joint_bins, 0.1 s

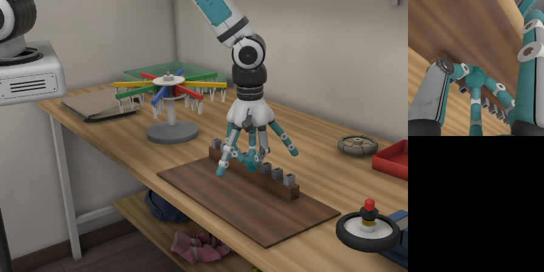R joints 29 47 98 0 35 -126, 544 -264 889, 0 0 -100, -13 99 0, 28, tips 0 -22 145, 100 -32 140, 13 17 146, -14 18 146, -99 -32 141. Torso joints 770. Base. Camera 73 -1281 1387, 31 88 -36, 94 -35 -5

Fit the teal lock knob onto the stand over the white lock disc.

120 118 138 129 128 120 22 128 128 128 126 129 129 128 128 128 128 128 128 129 128 129 128 128 128 128
